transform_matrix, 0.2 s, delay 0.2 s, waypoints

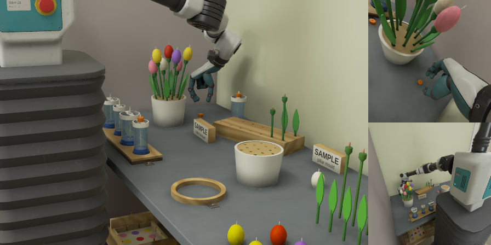R 307 -625 70, -4 -6 -100, 79 61 -7, 30, tips 15 24 124, 23 69 125, 6 69 125, -10 40 66, -21 39 59. Base. Camera -1345 151 523, 88 -38 -29, -39 -92 1
matrix: -0.615 0.788 -0.037 0.307 0.788 0.612 -0.060 -0.625 -0.025 -0.066 -0.998 0.070; gripper: 0.030; thumb: 0.015 0.024 0.124; index: 0.023 0.069 0.125; middle: 0.006 0.069 0.125; ring: -0.010 0.040 0.066; little: -0.021 0.039 0.059
base: 0.000 0.000 0.000

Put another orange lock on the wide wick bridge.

matrix: -0.515 0.857 -0.002 0.309 0.857 0.515 0.004 -0.621 0.005 0.001 -1.000 0.040; gripper: 0.031; thumb: 0.015 0.023 0.124; index: 0.023 0.070 0.125
